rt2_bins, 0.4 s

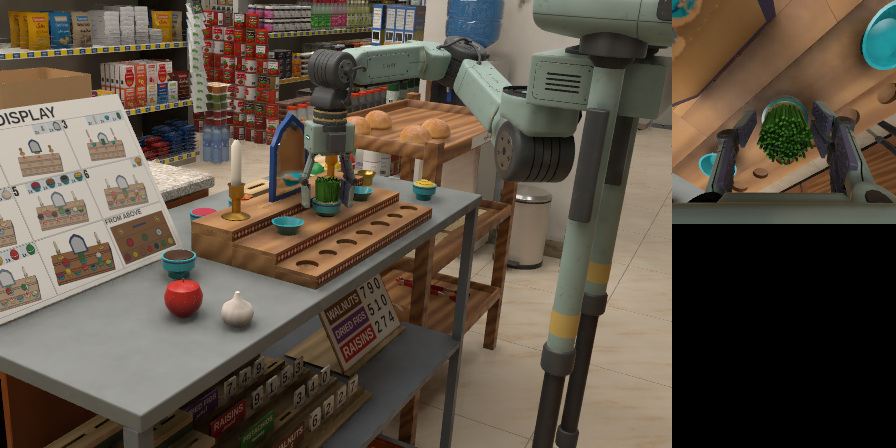R 586 99 77, 0 0 -100, -64 -77 0, 70. Base. Camera -90 1286 475, 46 -83 -31, -87 -50 5

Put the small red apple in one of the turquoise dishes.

0 128 130 160 128 128 128 107 128 128 128
